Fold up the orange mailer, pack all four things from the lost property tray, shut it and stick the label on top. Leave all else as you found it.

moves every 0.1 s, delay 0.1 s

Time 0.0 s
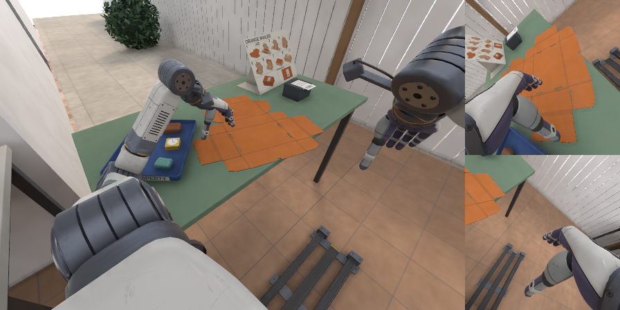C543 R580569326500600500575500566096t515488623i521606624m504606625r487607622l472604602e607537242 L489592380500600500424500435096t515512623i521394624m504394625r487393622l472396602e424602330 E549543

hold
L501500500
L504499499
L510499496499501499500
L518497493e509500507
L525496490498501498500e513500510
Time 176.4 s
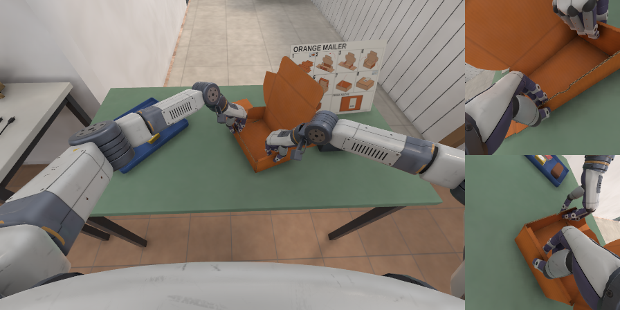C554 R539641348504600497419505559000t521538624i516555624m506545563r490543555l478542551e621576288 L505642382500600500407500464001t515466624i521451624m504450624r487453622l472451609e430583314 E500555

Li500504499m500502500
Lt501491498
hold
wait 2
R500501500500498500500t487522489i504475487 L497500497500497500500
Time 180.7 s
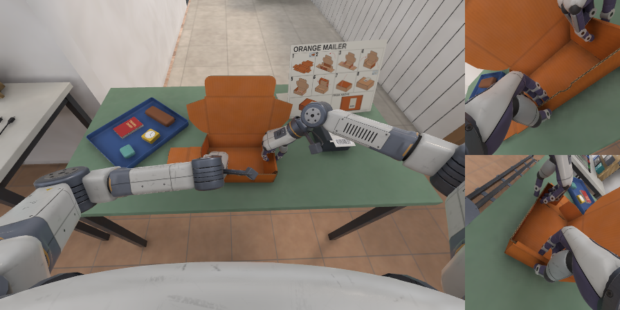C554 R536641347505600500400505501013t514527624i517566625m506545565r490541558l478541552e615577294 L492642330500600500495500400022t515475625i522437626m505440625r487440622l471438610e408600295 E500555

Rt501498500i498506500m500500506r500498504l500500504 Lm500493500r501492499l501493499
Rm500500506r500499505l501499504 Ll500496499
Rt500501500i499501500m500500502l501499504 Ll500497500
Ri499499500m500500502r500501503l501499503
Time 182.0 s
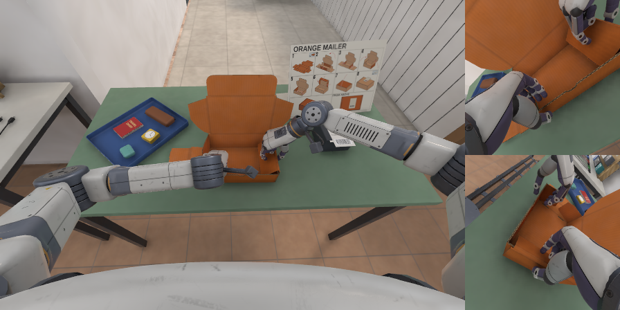C554 R536638347504600500400504500019t515522624i514570625m507543574r490540566l479539560e616576293 L492637330500600500495500400030t515476624i521431625m504431625r488430621l472428609e408598297 E500555

R497479501500499503500t500495500i501508500 L490469501500506499500t500505500i500495500m500495500r500495500l500495500e485482504
R490481500500499502500i500504500e499492505 L480480502501511498500e467480492
R482484499t500494500i499504500e495493508 L470489503501516497500t500506500i500494500m500495500r500494500l500494500
R474485497e490495512 L464493504501519497500
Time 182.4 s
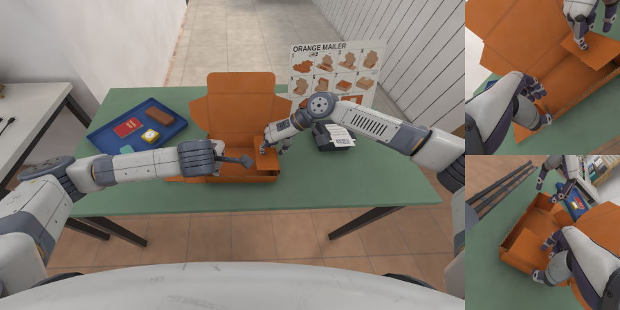C554 R535631347501600500400501499028t515518624i515578625m507543574r490540566l479539560e616574294 L488627330501600501487501401039t515480624i521426625m504426625r488425621l472424609e402593297 E500555

R470488496t501494500i500505500e486499514 L463495503501520497500t500506500i500494500m500494500r500494500l500494500
R469488497e485497515 L463495503501520496500
R475490498 L464495504501520496500t501506500i500494500m500494500r500494500l501496500
R486494499t500499500 L465495505502520496500l501497500
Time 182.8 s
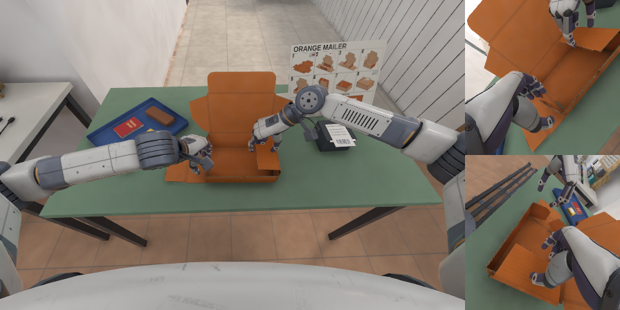C554 R523625346501600500400501499037t515511624i515583625m507543574r490540566l479539560e611572300 L473624331506600501459504409053t515487624i521419626m504419626r488418621l472416610e379580281 E500555

L469498506502520497500l500497500
L474502509501520499500t500502500
L479506511501520500500
L481508513501521500500
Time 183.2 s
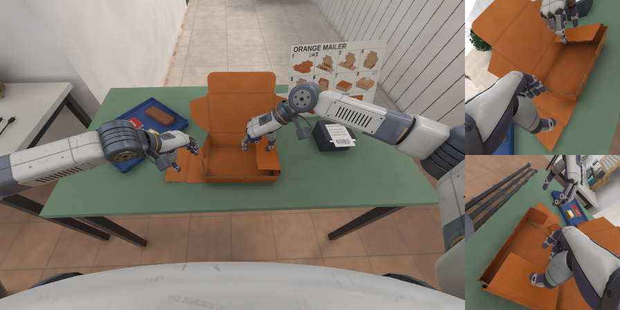C554 R521624346500600500400500499038t515510624i515583625m507543574r490540566l479539560e610572301 L462624334509600501437507423060t515491624i521416626m504416625r488415621l472413609e371571272 E500555

L482509514502521500500
L483509514502520500500
L483509513502520501500
L483509513501521501500
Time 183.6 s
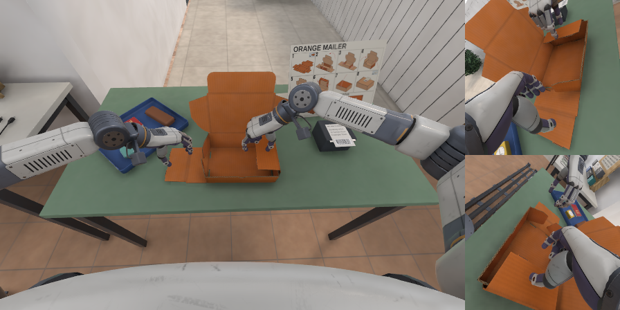C554 R521625346500600500400500499038t515510624i515583625m507543574r490540566l479539560e610572300 L456627338509600501420508440060t515491624i521416626m504416625r488415621l472413609e370569272 E500555

L483509514501521501500
L484509514501521501500
L483509513502521501500
L484509513502521501500
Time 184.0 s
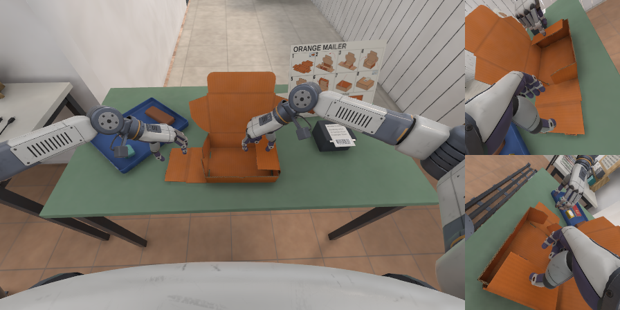C554 R521625346500600500400500499038t515510624i515583625m507543574r490540566l479539560e610572300 L449631344508600500406508467060t515491624i521416626m504416625r488415621l472413609e373572276 E500555

L483509513502521501500e510505515
L483509514501521501500
R500500500 L487506511501516501500
L493504506500509500500
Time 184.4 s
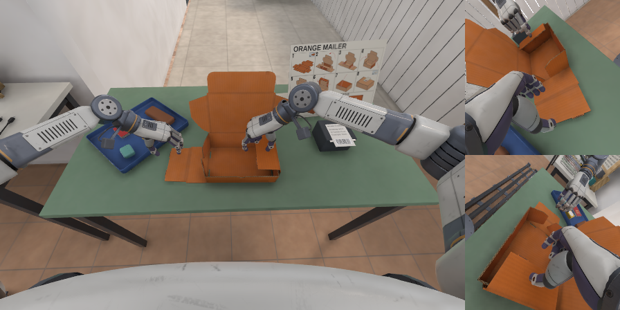C554 R521624346500600500400500499038t515510624i515583625m507543574r490540566l479539560e610572300 L442634349507600500400507494060t515491624i521416626m504416625r488415621l472413610e377574282 E500555

hold
hold
hold
hold
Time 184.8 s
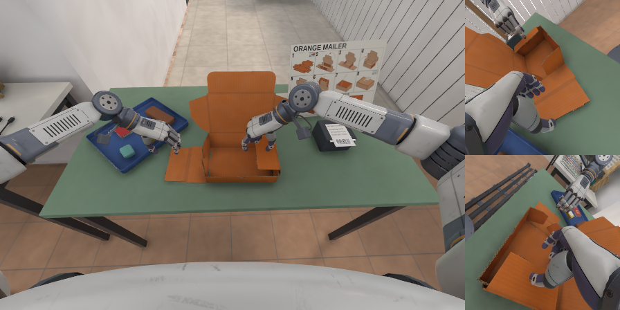C554 R521624346500600500400500499038t515510624i515583625m507543574r490540566l479539560e610572300 L441634350507600500400507499060t515491624i521416626m504416625r488415621l472413610e377574282 E500555

Lt500502500i499496500m500504498r500501500
Lt500509501i498489501m500519489r500515496l501508501
Lt500516500i496487500m501537469r501538478l505532494
Lt500517498i495485498m501533461r502539459l507547473
Lt500511498i496490498m502517464r503525457l504535456
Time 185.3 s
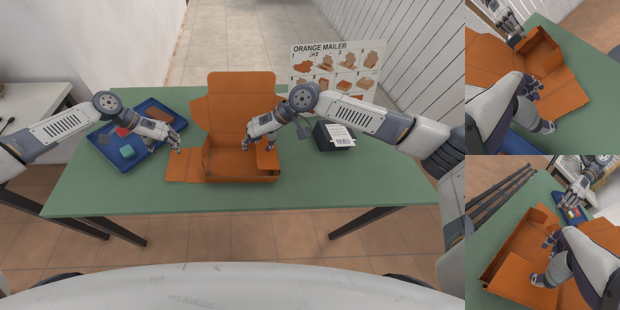C554 R521624346500600500400500499038t515510624i515583625m507543574r490540566l479539560e610572300 L441634350507600500400507499064t515504625i518403626m505447603r488446607l476437607e377574282 E500555

Li498494498r501508473l502514462
Ll500499480
Lm500500498r500500494l501500493
Lm500500499r500500498l501500498
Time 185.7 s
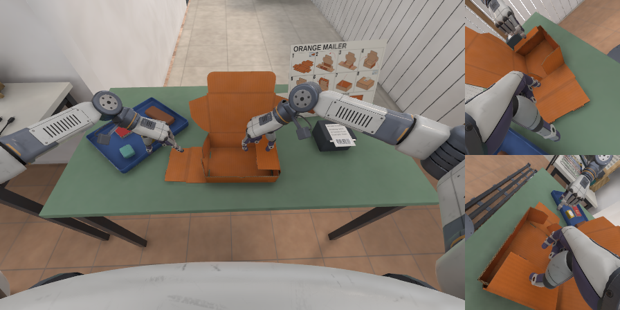C554 R521624346500600500400500499038t515510624i515583625m507543574r490540566l479539560e610572300 L441634350507600500400507499070t515512623i515397624m506456575r490461570l479461563e377574282 E500555

Rt500498501i500503501m499500505r500500501 Lr500500498l500500498
Rt500491501i502509501m499502520r500499514l501498505 Lr500500498
Rt500483500i504518500m498523542r498511539l501500525
Rt500482498i505518498m498555543r495544552l497524545 Lr500499499l500500499
